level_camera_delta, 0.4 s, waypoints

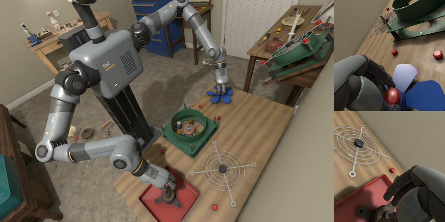R -139 638 211, 0 100 -1, 92 0 -40, 31, tips 17 23 123, 26 71 125, 6 71 124, -13 40 66. L 197 667 740, 1 100 -1, -3 1 100, 27, tips 17 -27 123, 26 -70 124, 6 -71 124, -13 -42 57. Base. Camera 731, -15 72 68, 98 20 0

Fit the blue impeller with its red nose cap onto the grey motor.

R500500500500500500499t500499500i500500500m500501500r500500500 L472468469500500500485t504474490i499514496m500513495r500500500 B500500500
